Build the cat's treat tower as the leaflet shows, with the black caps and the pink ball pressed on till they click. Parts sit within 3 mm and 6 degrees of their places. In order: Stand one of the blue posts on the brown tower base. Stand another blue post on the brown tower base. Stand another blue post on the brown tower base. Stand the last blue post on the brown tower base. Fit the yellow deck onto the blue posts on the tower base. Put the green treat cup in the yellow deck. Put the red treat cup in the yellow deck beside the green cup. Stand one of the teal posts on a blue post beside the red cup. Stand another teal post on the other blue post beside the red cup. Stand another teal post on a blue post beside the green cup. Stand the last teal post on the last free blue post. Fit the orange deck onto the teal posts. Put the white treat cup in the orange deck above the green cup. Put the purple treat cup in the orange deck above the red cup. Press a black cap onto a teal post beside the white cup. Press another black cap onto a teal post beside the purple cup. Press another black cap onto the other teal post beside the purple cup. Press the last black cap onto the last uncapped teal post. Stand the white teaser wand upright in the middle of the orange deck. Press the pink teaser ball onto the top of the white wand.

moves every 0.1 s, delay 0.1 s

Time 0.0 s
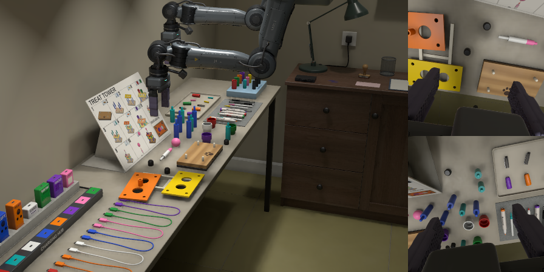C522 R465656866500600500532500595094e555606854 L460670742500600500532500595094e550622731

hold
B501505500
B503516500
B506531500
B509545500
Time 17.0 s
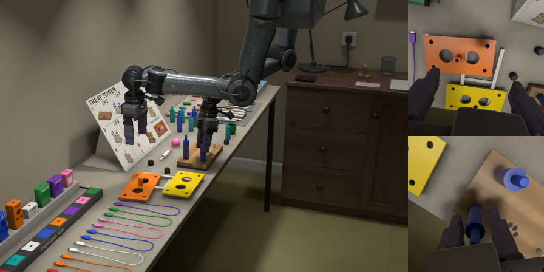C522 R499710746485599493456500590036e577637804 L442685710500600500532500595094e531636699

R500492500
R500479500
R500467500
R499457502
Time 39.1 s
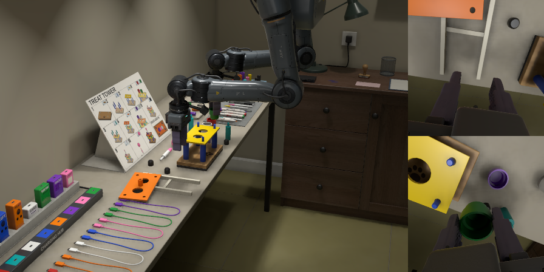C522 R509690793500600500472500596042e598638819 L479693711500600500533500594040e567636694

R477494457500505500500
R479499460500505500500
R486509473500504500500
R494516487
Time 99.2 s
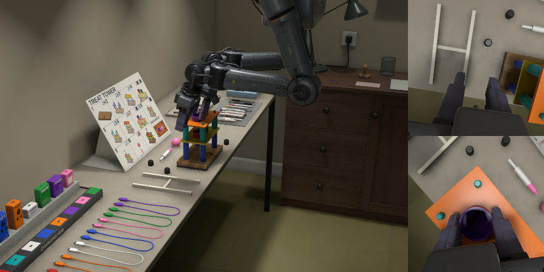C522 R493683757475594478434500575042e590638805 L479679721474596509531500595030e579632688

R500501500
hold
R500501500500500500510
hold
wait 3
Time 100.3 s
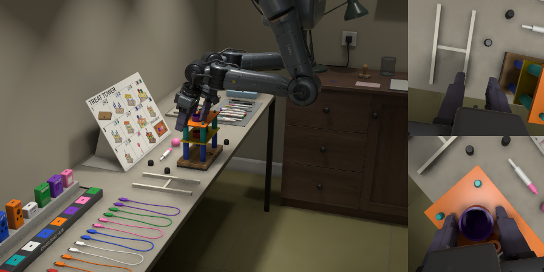C522 R493683758475594478434500575052e590638805 L479679721474596509531500595030e579632688

R513474518501504499500
R521478530501506497500
R527488538501508496500
R529497541501510496500
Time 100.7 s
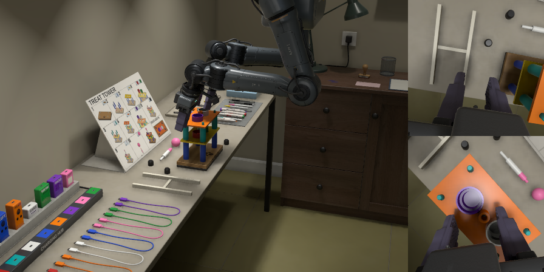C522 R499673765475595480438500578052e595638809 L479679721474596509531500595030e579632688

R529505542502510497500
R529510541502509497500
R527519537501509497500
R524528533501510497500
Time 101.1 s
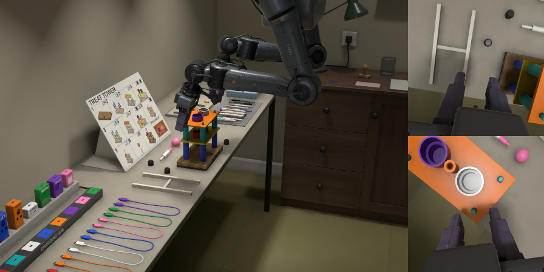C522 R511674783478596485450502587036e610635815 L479679721474596509531500595030e579632688

R519537527502510497500
R515542523502510497500
R513545520502510497500
R512545517502509497500
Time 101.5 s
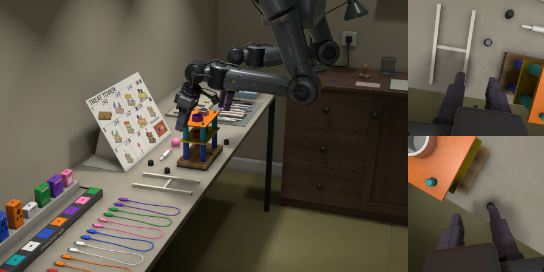C522 R520689796480598490464502593036e621632812 L479679721474596509531500595030e579632688

R510546516502509498500
R507545513502509498500
R504537508502507499500e493503494
R499526503
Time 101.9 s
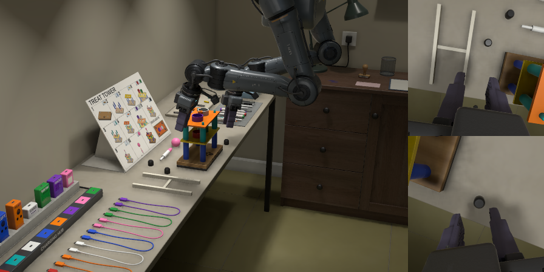C522 R525710803483598495477501597036e621631808 L479679721474596509531500595030e579632688

R499514501500501500500
hold
hold
hold
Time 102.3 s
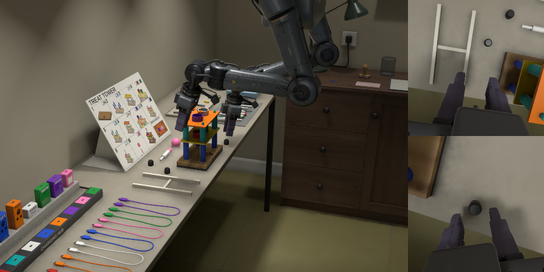C522 R525717804483598496481500598036e619632806 L479679721474596509531500595030e579632688

hold
R498510499
R496521499501500499500
R496523499
R496519499
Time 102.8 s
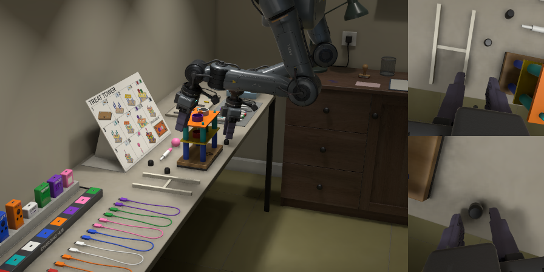C522 R524721804484599497481500598036e617633806 L479679721474596509531500595030e579632688

R499511499
hold
hold
R500499500500500500464
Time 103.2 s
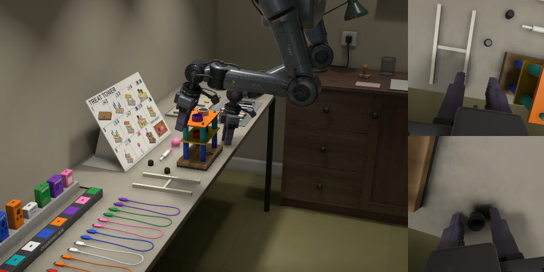C522 R523727803484599497481500598036e614634806 L479679721474596509531500595030e579632688

hold
R500500500
hold
hold
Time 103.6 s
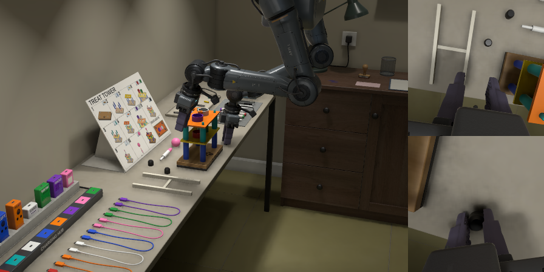C522 R523727803484599497481500598021e614634806 L479679721474596509531500595030e579632688

hold
R500498500
R500486499500502500500
R499472498500504500500
R492462495500510500500
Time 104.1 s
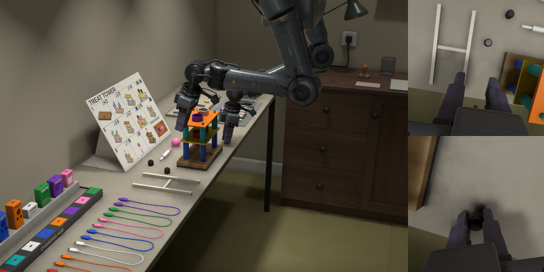C522 R523724803484599497482500598021e615634806 L479679721474596509531500595030e579632688

R484456492500516500500
R480454489500518499500
R480455488500518499500
R480455488500518499500
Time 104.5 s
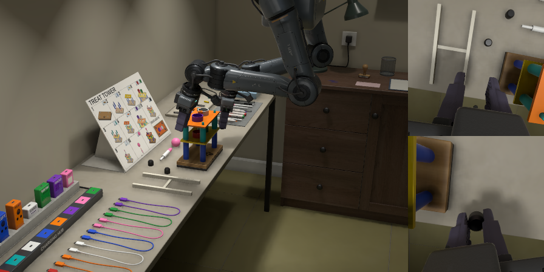C522 R517705800484599501502500600021e612635813 L479679721474596508531500595030e579632688

R479455488500518500500
R479455489500518500500
R478458488499518500500
R471468484500518500500
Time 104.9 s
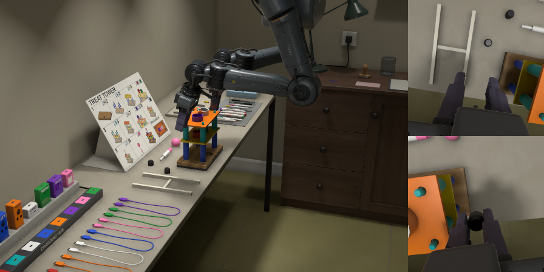C522 R509685794484599505530500595021e589636837 L479679721474596509531500595030e579632688

R466481479500518500500
R471496482500514500500
R481507488500508500500
R492507495500504501500
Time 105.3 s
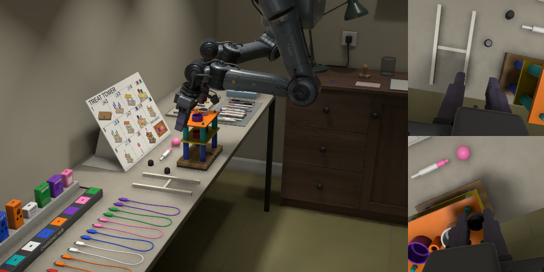C522 R496677787486599509553500585021e567633836 L479679721474596508531500595030e579632688

hold
hold
hold
R500504500500499499500
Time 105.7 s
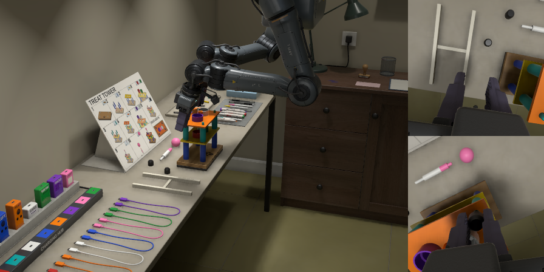C522 R494678785486599510556500583021e566633833 L479679721474596509531500595030e579632688

R500508500
R500510500
R500509501
R500507500
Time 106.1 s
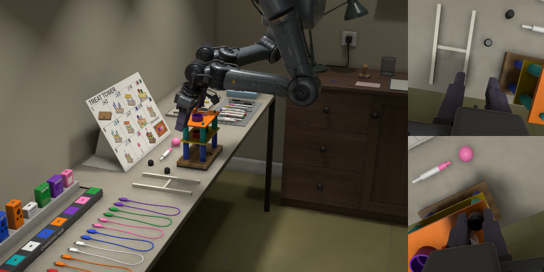C522 R494681785487599509555500583021e568634831 L479679721474596509531500595030e579632688

R500505500
hold
R500502501
hold
hold
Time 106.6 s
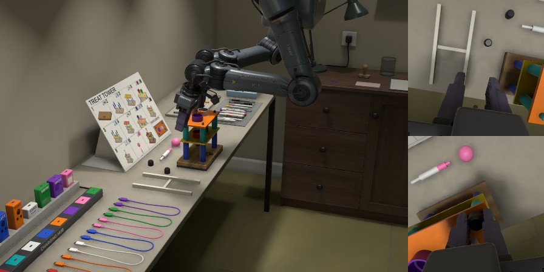C522 R494683785486599509555500583021e569635829 L479679721474596509531500595030e579632688

R501506501
R502509501
R503511501
R504513502
R504513502
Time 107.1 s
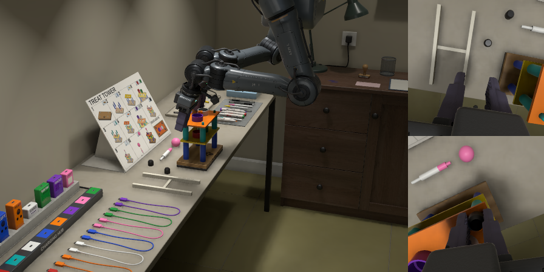C522 R494683785486599509555500583021e570635829 L479679721474596509531500595030e579632688

R504512501
R503508501
R501503501
R501502501
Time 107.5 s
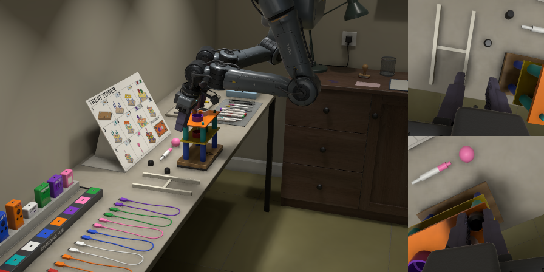C522 R494683785485598509555500583021e570635829 L479679721474596509531500595030e579632688

hold
hold
hold
R501502501500500499510
R501502501500500499509
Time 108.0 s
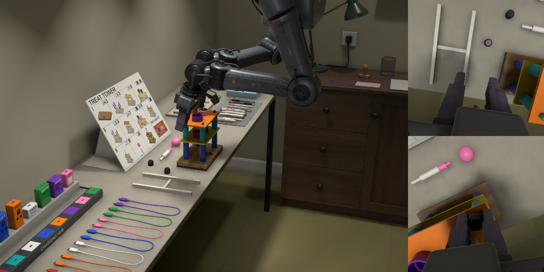C522 R494683785486599509555500583021e570635829 L479679721474596509531500595030e579632688

hold
hold
hold
hold
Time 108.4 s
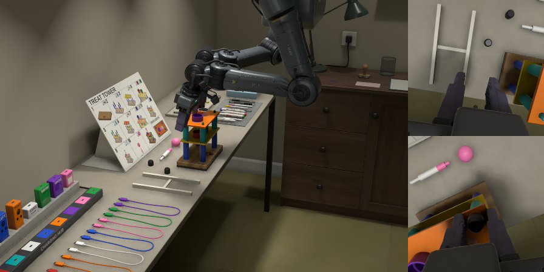C522 R494684786487599509555500583030e570635829 L479679721474596509531500595030e579632688

R500494500 L498506502
R500484501 L495516505500500499500
R503478509 L491527509499500498500
R506476521 L488536512499500497500
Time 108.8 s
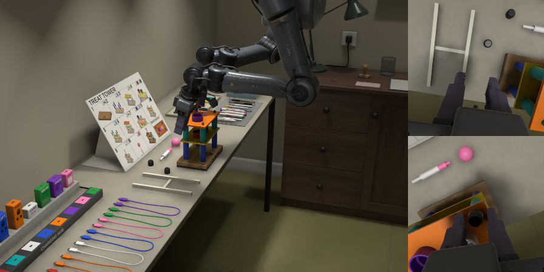C522 R494679786487599509555500583030e568634831 L478684723475596508531500595030e578632689

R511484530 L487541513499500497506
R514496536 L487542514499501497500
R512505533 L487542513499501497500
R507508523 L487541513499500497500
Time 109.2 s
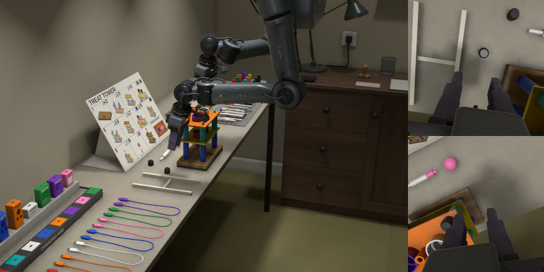C522 R499674800487599509555500583030e573632842 L472702728480598507532500595036e568636692

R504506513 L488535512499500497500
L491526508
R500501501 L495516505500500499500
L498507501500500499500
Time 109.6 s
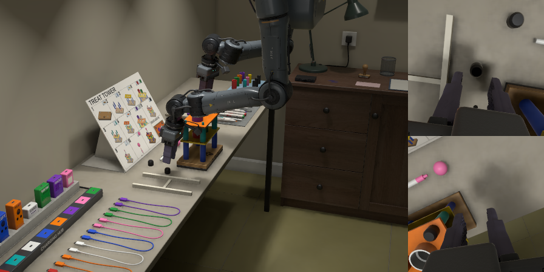C522 R500676805487599509555500583030e579633843 L467716733483598506532500595036e558638697

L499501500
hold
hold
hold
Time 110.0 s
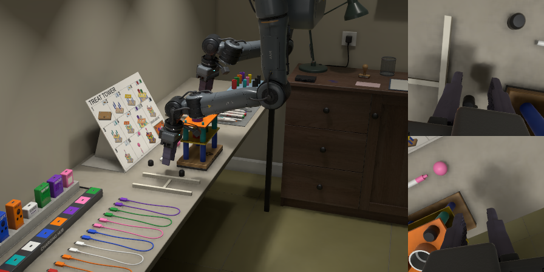C522 R500676805487599509555500583030e579633843 L467717733484599506532500595036e557638698

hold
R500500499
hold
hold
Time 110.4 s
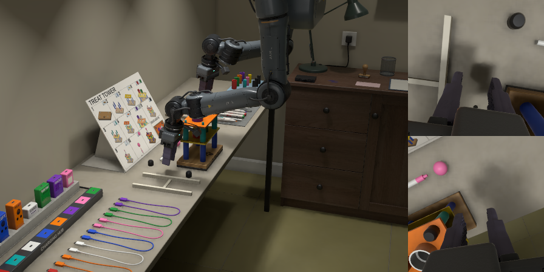C522 R500676804487599509555500583030e579633843 L467717733484599506532500595036e557638698

hold
L512500495
L524500490
L535501486
L539500485
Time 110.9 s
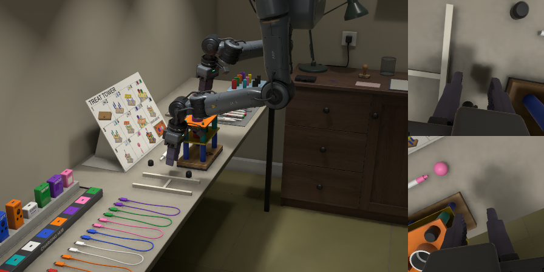C522 R500676804487599509555500583030e579633843 L472717731484599506532500595036e562637696

L534500487
L524500490
L511500495
hold
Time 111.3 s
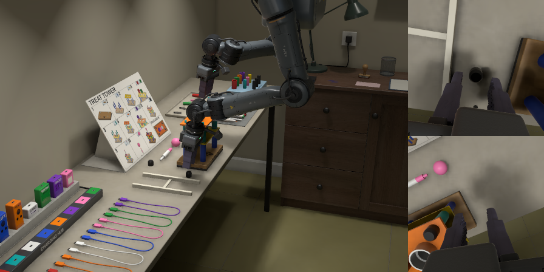C522 R501676804487599509555500583030e579633843 L487717725484599506532500595036e575634691

hold
hold
L499510502
L497521503499500499500
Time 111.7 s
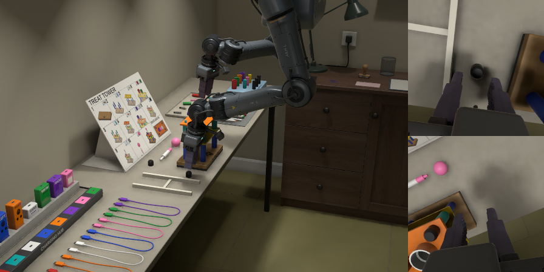C522 R500676804487599509555500583030e579633843 L487717725484599506532500595036e576633690

L496523503
L496519502
L499511500
L500503500
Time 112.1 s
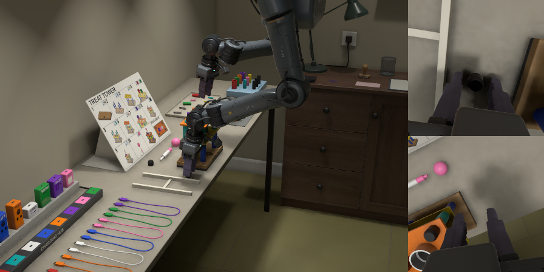C522 R500676804487599509555500583030e579633843 L486726726485599505532500595036e571635693

hold
L500500500500500500464
hold
hold
hold
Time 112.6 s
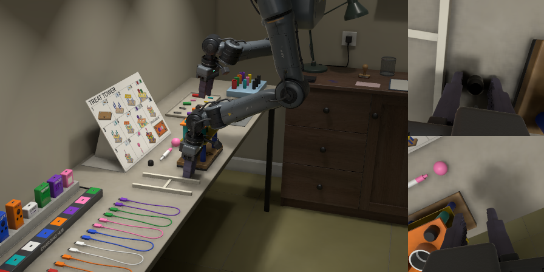C522 R500676804487599509555500583030e579633843 L486727726485599505532500595031e571635693

hold
hold
L500498500
L502487500
L503474500
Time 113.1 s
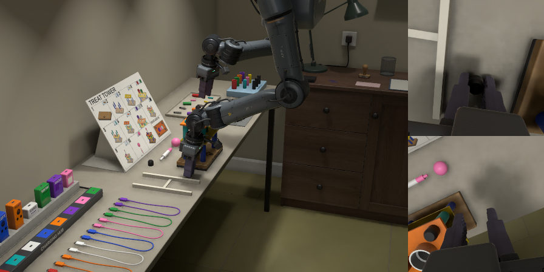C522 R500676804487599509555500583030e579633843 L486726726485599505532500595021e571635693

L504462502500497500500
L502454505500493500500
L500452510500490500500
L498452513500488500500
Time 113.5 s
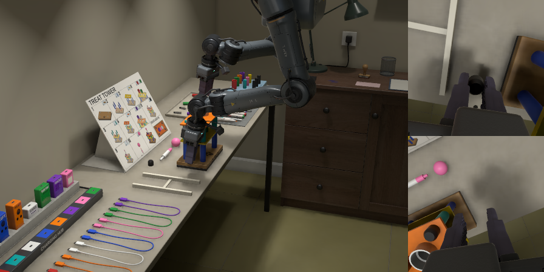C522 R501676804487599509555500583030e579633843 L487710727484599504527500596021e575633688

L497452516500486500500
L496453518500486500500
L495455519500486499500
L495457521500486499500
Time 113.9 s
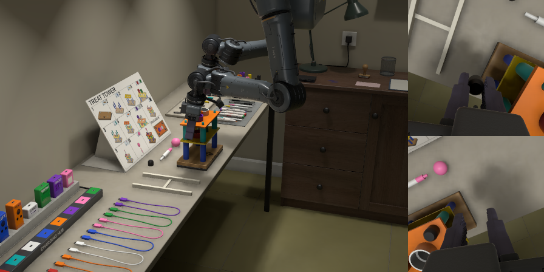C522 R501676804487599509555500583030e579633843 L486689734483599501508500600021e561634673

L494469530500486500500
L492483537500486500500
L493498532500490500500
L496509520501494500500
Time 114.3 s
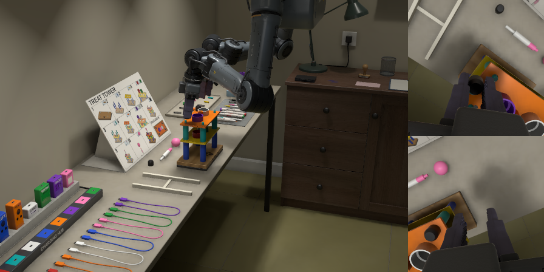C522 R500676804487599509555500583030e579633843 L484676746483599497486501599021e536633672

L499509508501497500500
hold
hold
L499500499
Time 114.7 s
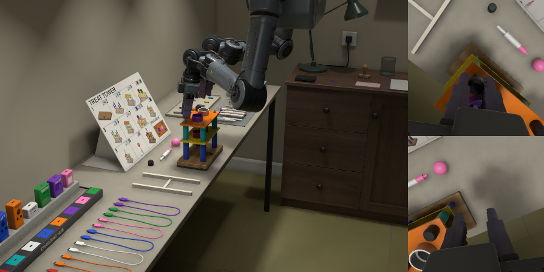C522 R501676804487599509555500583030e579633843 L483678752484599497480500598021e534634677

L500501499
L500505500
L500508500
L500509500
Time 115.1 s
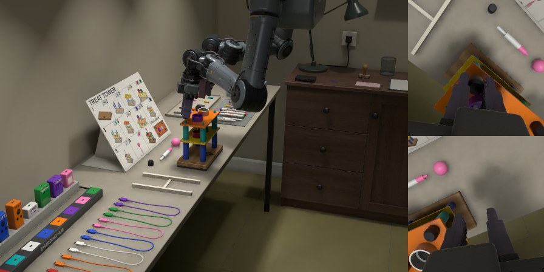C522 R500676804487599509555500583030e579633843 L482679752484599497481500598021e535635677

L500509500
L500507500
L500505500
hold
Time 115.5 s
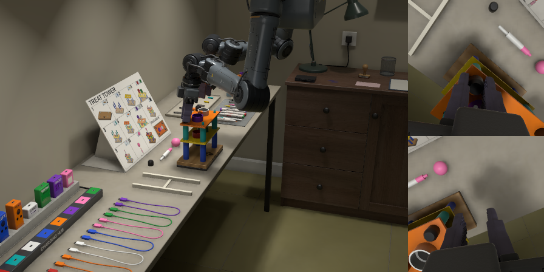C522 R501676804487599509555500583030e579633843 L483683752484599497481500598021e537635678

L500502500499500500500
hold
hold
hold
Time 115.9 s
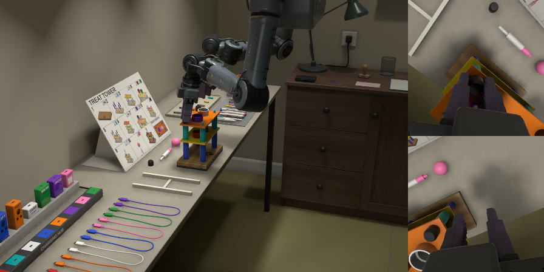C522 R500676804487599509555500583030e579633843 L482683752484599496481501598021e536635678

L501505499
L501508499
L502511499
L502512498
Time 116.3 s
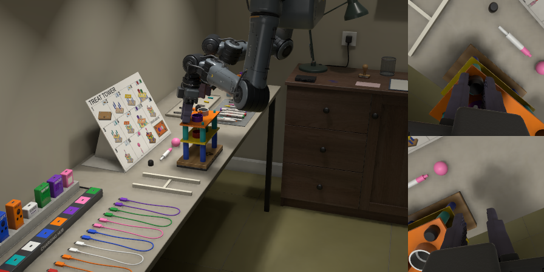C522 R500676804487599509555500583030e579633843 L482683752483599497480500598021e537635678

hold
hold
L502507499
L501503499
L501502500
